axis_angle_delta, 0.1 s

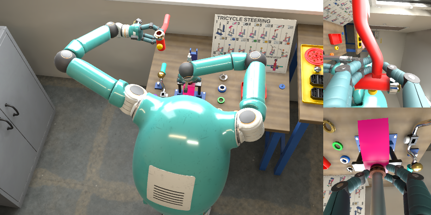R 429 90 165, 41 6 -91, -13 99 0, 33, tips 0 -24 145, 12 28 147, -12 23 146. L 458 231 444, 14 -99 0, 0 0 100, 19, tips 0 18 145, 12 -19 146, -12 -17 145. Base. Camera -630 -194 1704, 48 21 -85, 29 -95 -7

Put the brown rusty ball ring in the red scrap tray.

right position: 0.0 0.0 0.8; rotation: -0.85 -0.17 0.50 0.2; gripper: 1.6; thumb: 0.0 0.8 -0.3; index: 0.0 -1.1 -0.2; middle: 0.0 -0.6 -0.2
left position: 0.0 0.0 0.1; gripper: 0.4; thumb: 0.0 -2.3 -1.0; index: 0.0 2.3 -1.1; middle: 0.0 2.1 -0.9
